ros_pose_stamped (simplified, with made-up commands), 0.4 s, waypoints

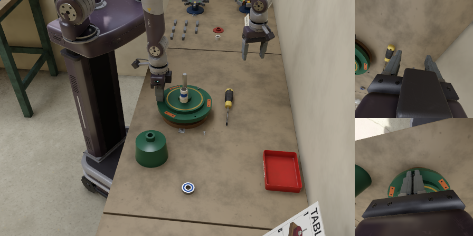R 327 -90 75, -1 0 -100, -49 87 0, 8. L 532 259 153, 0 0 -100, 70 71 0, 64. Base. Camera 1015 -925 944, -44 60 -67, 81 58 -1
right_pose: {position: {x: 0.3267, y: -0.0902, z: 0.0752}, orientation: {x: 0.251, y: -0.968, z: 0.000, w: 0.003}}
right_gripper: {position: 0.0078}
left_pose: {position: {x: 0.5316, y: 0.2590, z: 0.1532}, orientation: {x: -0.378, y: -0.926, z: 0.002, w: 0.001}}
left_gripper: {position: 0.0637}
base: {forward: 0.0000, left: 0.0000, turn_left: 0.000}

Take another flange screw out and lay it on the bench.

right_pose: {position: {x: 0.3274, y: -0.1027, z: 0.1002}, orientation: {x: 0.252, y: -0.968, z: 0.000, w: 0.001}}
right_gripper: {position: 0.0000}
left_pose: {position: {x: 0.5313, y: 0.2589, z: 0.1534}, orientation: {x: -0.378, y: -0.926, z: 0.000, w: 0.003}}
base: {forward: 0.0001, left: 0.0006, turn_left: 0.000}
